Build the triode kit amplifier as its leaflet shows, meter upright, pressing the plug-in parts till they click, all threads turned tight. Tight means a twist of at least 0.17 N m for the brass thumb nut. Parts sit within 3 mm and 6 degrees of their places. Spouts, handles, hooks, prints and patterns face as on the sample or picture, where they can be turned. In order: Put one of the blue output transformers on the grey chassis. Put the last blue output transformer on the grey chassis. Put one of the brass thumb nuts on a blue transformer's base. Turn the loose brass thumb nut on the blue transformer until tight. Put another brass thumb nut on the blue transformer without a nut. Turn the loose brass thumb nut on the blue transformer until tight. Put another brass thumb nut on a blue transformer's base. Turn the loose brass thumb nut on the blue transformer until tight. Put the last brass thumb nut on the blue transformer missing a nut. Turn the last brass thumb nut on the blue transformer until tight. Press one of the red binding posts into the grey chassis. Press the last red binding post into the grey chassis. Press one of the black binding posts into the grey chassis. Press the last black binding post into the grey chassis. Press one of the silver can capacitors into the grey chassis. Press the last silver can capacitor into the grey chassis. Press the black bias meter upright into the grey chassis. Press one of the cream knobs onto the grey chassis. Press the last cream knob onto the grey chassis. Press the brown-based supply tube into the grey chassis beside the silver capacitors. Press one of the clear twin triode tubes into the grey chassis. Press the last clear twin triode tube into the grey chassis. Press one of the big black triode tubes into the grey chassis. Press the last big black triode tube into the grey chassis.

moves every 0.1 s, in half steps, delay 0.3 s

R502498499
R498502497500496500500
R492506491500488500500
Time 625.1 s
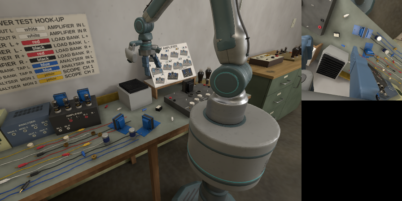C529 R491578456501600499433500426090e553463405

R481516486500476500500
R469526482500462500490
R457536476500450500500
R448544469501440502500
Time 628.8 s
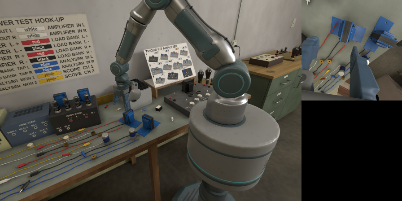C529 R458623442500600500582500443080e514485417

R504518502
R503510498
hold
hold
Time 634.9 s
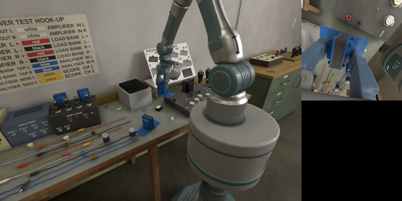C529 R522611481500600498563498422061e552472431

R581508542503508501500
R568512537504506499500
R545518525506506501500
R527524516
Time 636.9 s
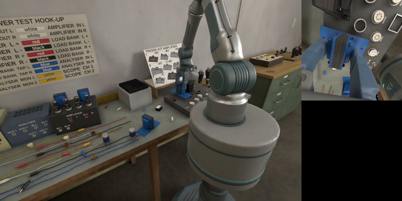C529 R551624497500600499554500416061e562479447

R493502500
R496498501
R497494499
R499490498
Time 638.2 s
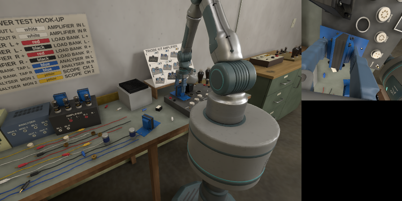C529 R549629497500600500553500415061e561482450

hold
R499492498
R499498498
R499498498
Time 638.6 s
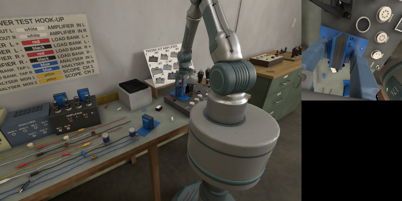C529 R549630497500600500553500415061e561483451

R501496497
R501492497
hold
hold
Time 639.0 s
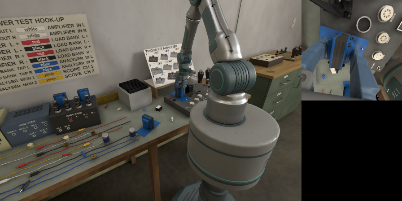C529 R549632498500600500553500415061e560484452

R499500498501500502512
hold
hold
hold
R501492494
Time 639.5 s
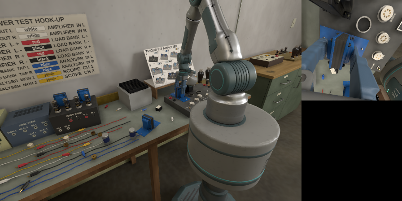C529 R549632498500600499553499415062e560484453

R501480494
R503460493
R501438494
R493430490502504499500
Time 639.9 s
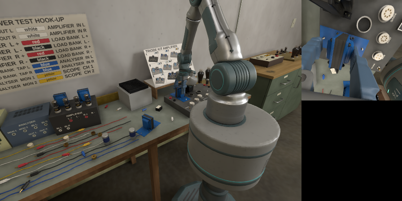C529 R549632498500600500553500415074e560484452

R477438477500510500500
R458454458500520500500
R442470442500528500500
R433484432500534500507
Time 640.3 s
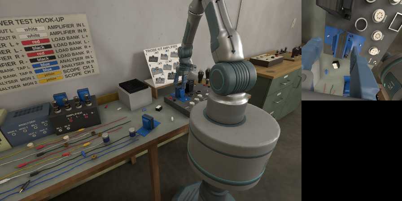C529 R549621497500600500552500415074e562477444

R430492427498536501500
R430498427498536501500
R428500428499536503500
R428502428499536503500
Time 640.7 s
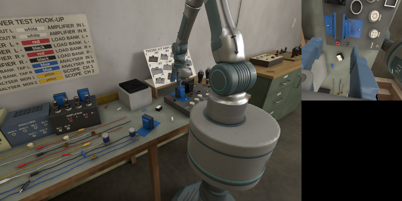C529 R536614484501600501532500405081e556471432

R428504428499536503500
R428506428498536501500
R428506428497538502500
R428506428498538504500
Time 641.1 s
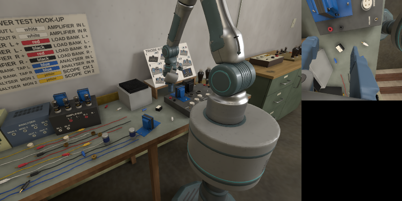C529 R523614471500600501508501400081e550470426

R430506427499536503500
R430508427498536501500
R428510428498536501500
R429514430498536504500
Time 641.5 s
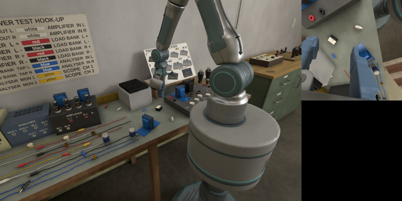C529 R508616456501600501480501402081e542470420

R432518430498536504500
R438522436499532503500
R445526446498526501500
R459532460497520502500
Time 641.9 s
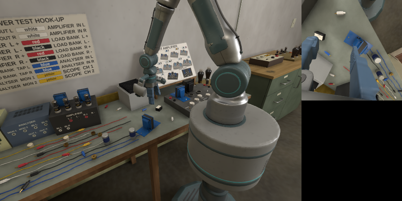C529 R493618440501600501455501411081e533472414

R476538475498514501500
R489536488499508503500
R497530495499502503500
R502520499
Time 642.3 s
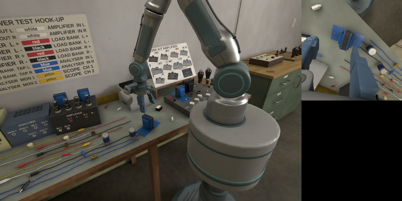C529 R481625428501600500437501423081e521478410

hold
hold
hold
hold
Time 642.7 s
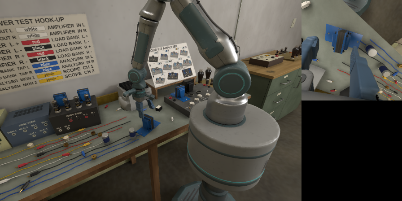C529 R479631427500600500435500424081e517481412

hold
R504498502
hold
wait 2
R506502498
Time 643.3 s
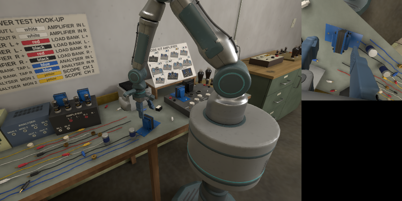C529 R480631427500600500435500424081e517480412

R511508498
R512516499
R507524500
R504536499
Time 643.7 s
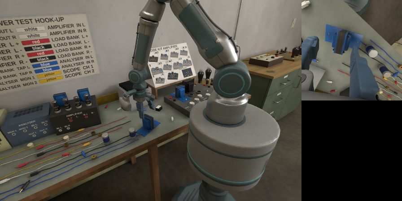C529 R480632427500600500435500424081e517481412

R502544499
R502542499
R503534501
R505522504
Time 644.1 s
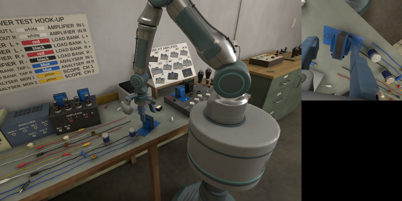C529 R481638427500600500435500424081e513484414

R509514506
hold
hold
hold
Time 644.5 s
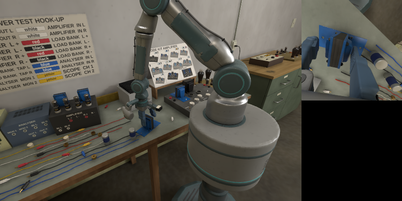C529 R481645428500600500435500424081e508490417

R502498499500500500496
R503498501
hold
R503498501
R503498501500500500460
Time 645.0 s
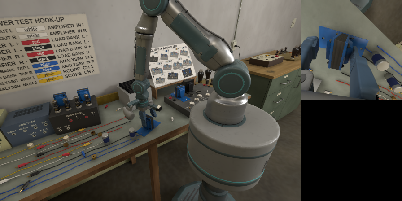C529 R482646428500600500435500424077e507490417

R503498501500500500460
R502498499500500500460
R500498500500500500490
R500498500500500500490
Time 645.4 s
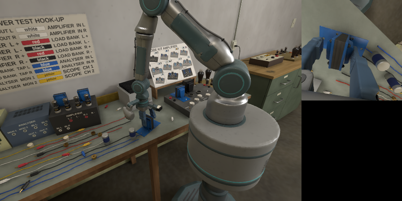C529 R482646428500600500435500424062e507491418

R502498499500502500490
hold
R503498501
hold
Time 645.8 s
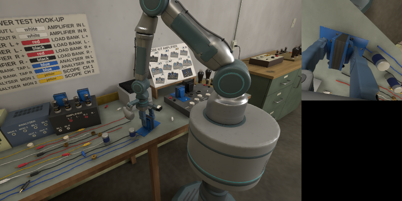C529 R482646428500600500435500424062e507491418

hold
hold
R502486499
R502468499
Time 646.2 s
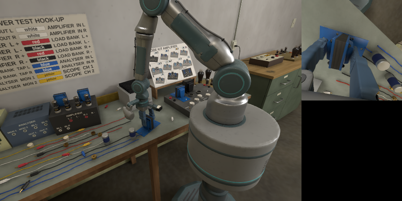C529 R482646428500600500434500424062e507490418

R503438501
R505408504
R511376509504496499500
R521372517504492499500
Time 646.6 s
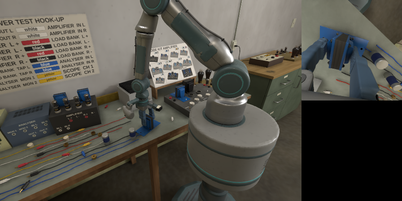C529 R482642428500600498434499424062e511487417

R539386534504488499500
R557408549502484499500
R570426562502478499500
R576438567503476498500
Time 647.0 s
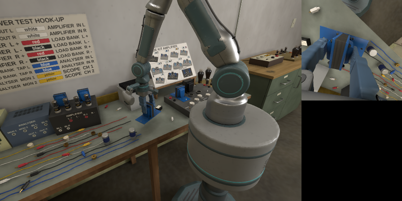C529 R485622430499600499437499422062e525475411

R583450570505476497500
R584458572505474497500
R587464572505474497500
R586468575506474498500
